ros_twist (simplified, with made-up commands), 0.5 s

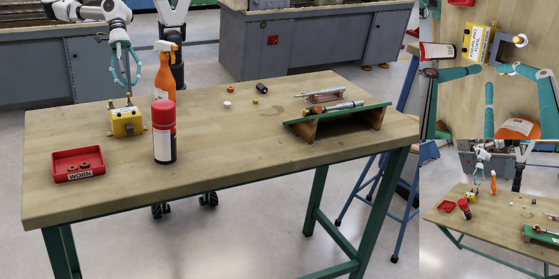R 657 -342 1121, 65 0 -76, -73 28 -62, 30, tips 0 -21 199, 18 11 199, -19 11 199. Base. Camera 1988 -496 1714, -79 29 -54, 32 95 3

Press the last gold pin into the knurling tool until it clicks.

twist: {linear: {x: 0.001, y: 0.001, z: -0.006}, angular: {x: 0.10, y: 0.58, z: -0.17}}
gripper: {position: 0.030}
thumb: {thumb_x: 0.000, thumb_y: 0.000, thumb_z: 0.000}
index: {index_x: 0.000, index_y: 0.000, index_z: 0.000}
middle: {middle_x: 0.000, middle_y: 0.000, middle_z: 0.000}
cmd_vel: {linear: {x: 0.000, y: 0.000}, angular: {z: 0.000}}
